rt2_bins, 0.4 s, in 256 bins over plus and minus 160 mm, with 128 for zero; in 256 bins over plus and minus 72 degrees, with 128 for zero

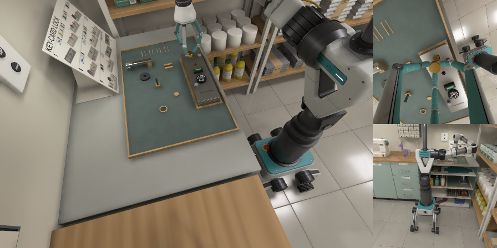R 462 -380 942, -3 3 -100, -58 82 4, 29, tips 0 -21 199, 18 10 199, -18 11 199. Base. Camera 609 313 1466, -7 -53 -84, -97 24 -7

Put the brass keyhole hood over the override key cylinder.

0 122 122 118 128 128 123 235 128 128 128 128 128 128 128 128 128 128 128 128
